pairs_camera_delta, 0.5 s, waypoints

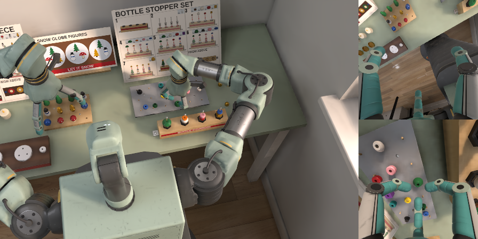R -5 -78 1485, -3 47 88, -56 72 -41, 32, tips 0 -24 132, 20 11 133, -20 12 132. L -361 -38 1074, -3 47 88, 98 -18 13, 142, tips 0 82 147, 71 -41 147, -71 -41 147. Base. Camera 1315, 3 -47 -88

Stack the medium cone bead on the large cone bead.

R: position x=-2 y=+17 z=+32 rotation rx=+0.2 ry=+0.0 rz=+0.0 grip=-1 thumb thumb_x=+0 thumb_y=+0 thumb_z=+0 index index_x=+0 index_y=+0 index_z=-1 middle middle_x=+0 middle_y=+0 middle_z=+0 | L: position x=+0 y=+0 z=+0 | base forward=+0 left=+0 turn_left=+0.0
